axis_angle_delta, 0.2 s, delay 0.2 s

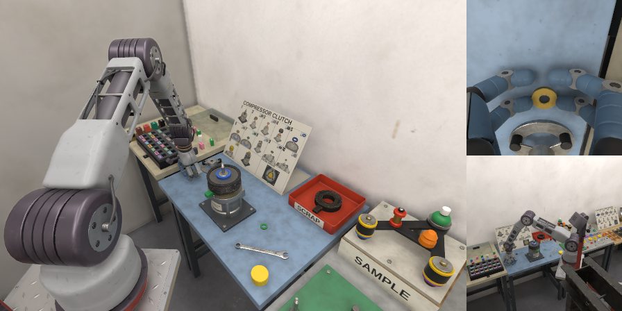R 855 -19 -2, 1 0 -100, 76 66 1, 13, tips 19 -17 129, 18 12 128, -18 22 130, -18 -22 130. Base. Camera -16 -313 709, 82 9 -56, 7 -100 -6

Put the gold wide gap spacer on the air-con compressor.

position: 0.0 0.0 1.4; gripper: 1.2; thumb: 0.0 0.1 0.0; index: 0.0 -0.1 0.0; middle: 0.0 -0.6 -0.2; ring: 0.0 0.6 -0.2
